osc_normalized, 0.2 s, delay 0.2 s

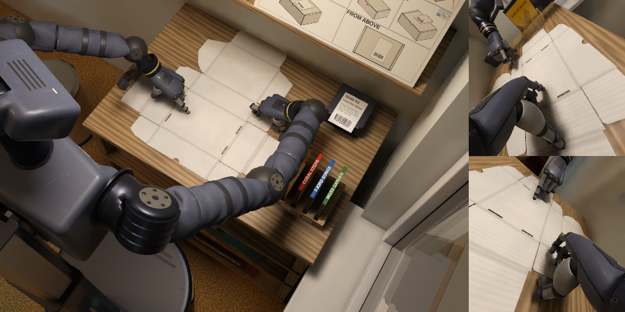R 599 -219 793, 1 11 -99, 9 99 11, 30, tips 16 16 107, 16 79 108, 6 43 74, -10 40 66, -21 39 59. L 500 62 792, 1 -1 -100, -8 100 -1, 74, tips 15 14 122, 15 -105 124, 6 -44 74, -10 -40 66, -21 -39 60. Base. Camera -125 -498 2228, 37 19 -91, 52 -85 3

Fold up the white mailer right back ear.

[0.000, 0.037, -0.008, 0.000, 0.000, 0.000, 0.37, 0.000, 0.000, 0.000, 0.000, 0.000, 0.000, 0.000, 0.000, 0.000, 0.000, 0.000, 0.000, 0.000, 0.000, 0.000, 0.000, 0.000, 0.000, 0.000, 0.000, 0.000, -0.23, -0.001, -0.010, 0.001, 0.000, 0.000, 0.000, 0.000, 0.000, 0.000, 0.000, 0.000, 0.000, 0.000, 0.000, 0.000, 0.000, 0.000, 0.000]
